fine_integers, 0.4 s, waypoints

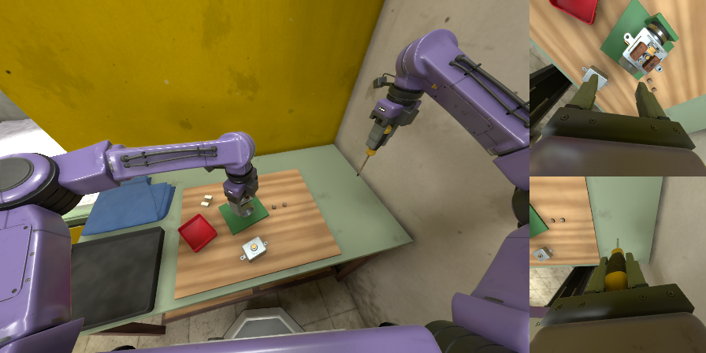R 528 -360 328, 0 0 -100, 31 -95 0, 30. L 446 38 177, -1 0 -100, 84 -54 0, 67. Base. Camera 129 -5 640, 67 -4 -74, -7 -100 0
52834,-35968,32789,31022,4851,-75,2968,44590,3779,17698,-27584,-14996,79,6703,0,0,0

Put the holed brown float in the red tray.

52824,-35970,32798,31024,4851,-78,0,50732,5309,17639,-30483,-7653,-1,6703,0,0,0
